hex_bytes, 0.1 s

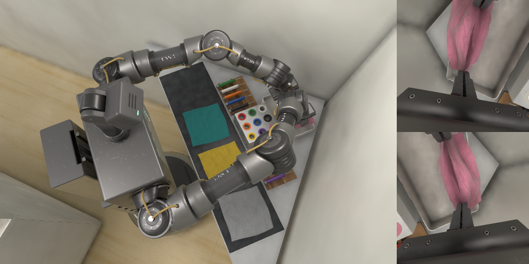R 385 1076 450, 35 93 14, 86 -38 34, 2. L 335 1078 573, 35 93 14, -86 37 -34, 3. Base. Camera 1969, -5 93 35, 100 6 0

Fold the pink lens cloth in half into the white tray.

7FF7B981582E800800F7C80083D8157C48057FFF75800800800
